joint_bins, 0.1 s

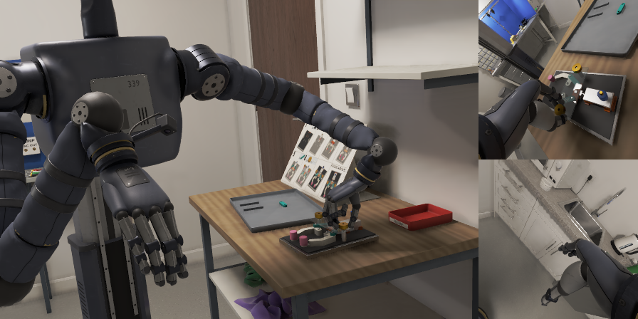R joints 27 13 -25 130 8 -115 30, 469 -133 262, 0 0 -100, 100 0 0, 96, tips 15 -12 123, 21 106 124, 4 106 125, -13 107 122, -28 104 102. L joints -35 71 11 89 92 -97 -151, 209 531 67, 0 0 -100, 80 60 0, 21, tips 15 -29 125, 24 -63 126, 7 -67 126, -10 -40 66, -22 -40 59. Torso joints 795. Base. Camera 1059 -404 524, -79 57 -20, 60 80 -9

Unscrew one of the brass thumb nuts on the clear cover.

128 128 128 128 128 128 128 255 128 128 128 128 128 128 128 128 128 128 128 128 128 128 128 125 125 135 127 131 130 136 14 128 121 126 128 127 128 128 132 127 128 128 128 128 128 128 128 128 128 128
